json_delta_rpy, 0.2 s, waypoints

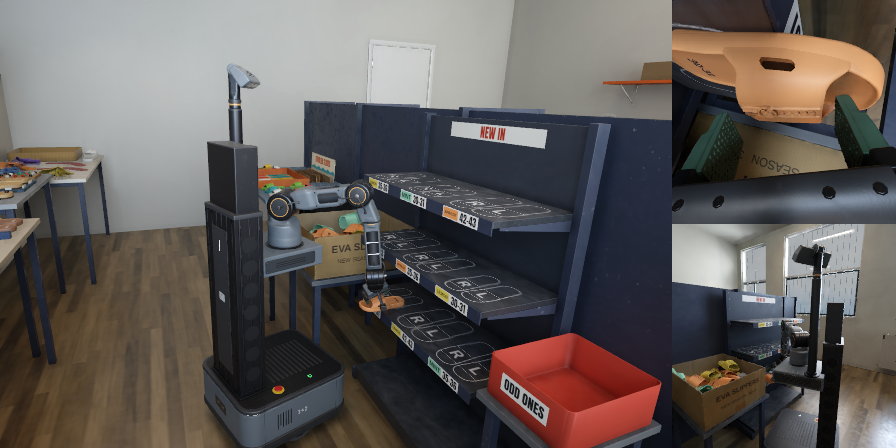R 384 -222 564, 50 44 -74, -86 33 -39, 83. Base. Camera -850 -1455 1375, 61 75 -27, 78 -62 3

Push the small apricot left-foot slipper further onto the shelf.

{"arm": {"position": {"x": 0.0, "y": 1.4, "z": 6.4}, "rotation": {"roll": -10.1, "pitch": -3.1, "yaw": -5.5}}, "base": {"forward": 0.5, "left": 0.0, "turn_left": 0.0}}
